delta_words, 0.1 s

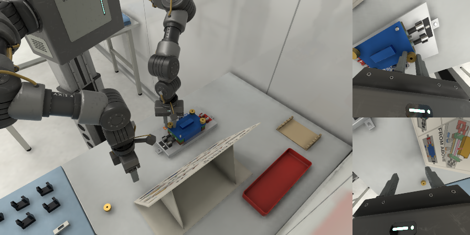R -169 675 393, 0 100 0, 47 0 -88, 71. L -42 718 629, 0 100 0, -100 0 0, 23. Base. Camera 797, -2 73 68, 100 2 0

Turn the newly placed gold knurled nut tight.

R right 0 L up 1 cw 26 close 23 B500500500
